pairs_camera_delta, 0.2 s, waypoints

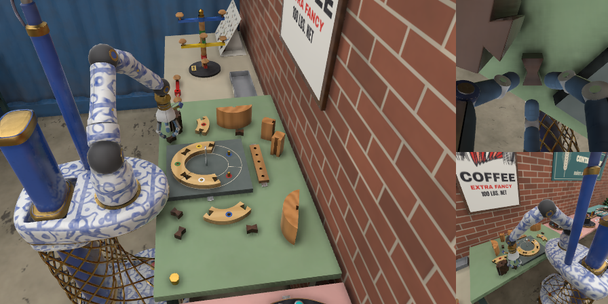R -280 -88 1629, 1 74 67, 28 64 -72, 33, tips 0 -25 147, 21 12 146, -21 12 147. Base. Camera 1068, -2 -74 -67

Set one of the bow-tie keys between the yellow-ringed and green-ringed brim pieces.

position x=+0 y=+14 z=+12 rotation rx=-0.1 ry=+0.3 rz=+0.3 grip=-1 thumb thumb_x=+0 thumb_y=+0 thumb_z=+0 index index_x=+0 index_y=+0 index_z=+1 middle middle_x=+0 middle_y=+0 middle_z=+0 | base forward=+0 left=+0 turn_left=+0.0
